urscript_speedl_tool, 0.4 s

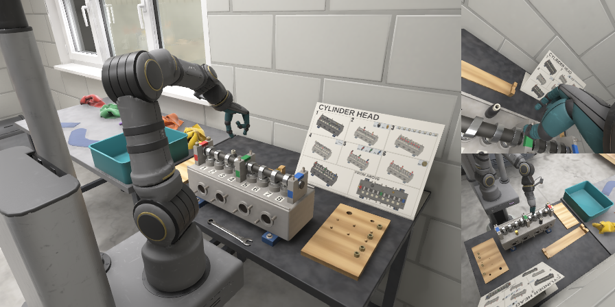R 4 393 939, 0 100 1, 89 0 45, 20, tips 12 16 104, 12 62 106, 6 36 62. Base. Camera 1433, -2 44 90, 100 5 0

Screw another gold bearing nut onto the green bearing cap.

speedl(in_tool([-0.208, 0.124, 0.001, 0.00, -0.01, 0.12]), a=5)
rq_move(190)
set_thumb([0.000, 0.000, 0.000])
set_index([0.000, 0.000, 0.000])
set_middle([0.000, 0.000, 0.000])
set_base([0.000, 0.000, 0.000])
